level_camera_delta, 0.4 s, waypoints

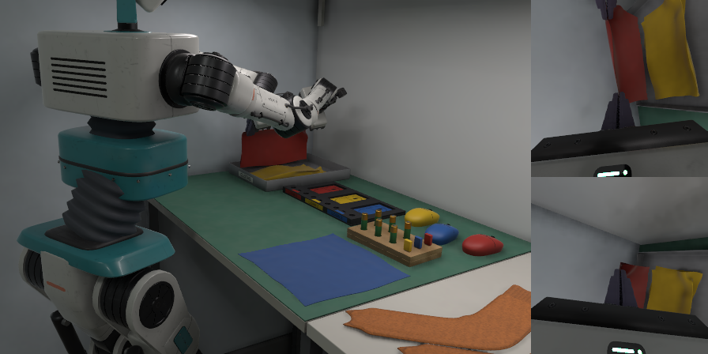R 127 328 1779, -18 56 81, 29 82 -50, 2. L -40 327 1679, -16 62 77, 33 76 -56, 3. Base. Camera 474, 1 27 96, 100 -2 0

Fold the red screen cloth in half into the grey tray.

R500500500500500500498 L500500500500500500503
